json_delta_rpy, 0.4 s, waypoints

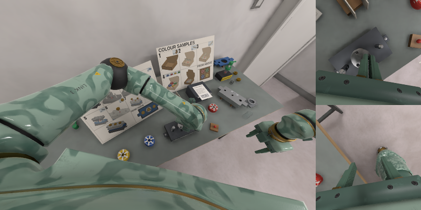R 339 -395 93, -1 0 -100, -96 -28 1, 63. L 384 -87 74, 29 -8 -95, -24 -97 0, 5. Base. Camera 119 13 612, 55 11 -83, 19 -98 0

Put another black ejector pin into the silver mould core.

{"right": {"position": {"x": 0.0, "y": 0.2, "z": 0.1}}, "left": {"position": {"x": 0.2, "y": 0.8, "z": 0.6}, "grip": 0.16}, "base": {"forward": 0.0, "left": 0.2, "turn_left": 0.0}}
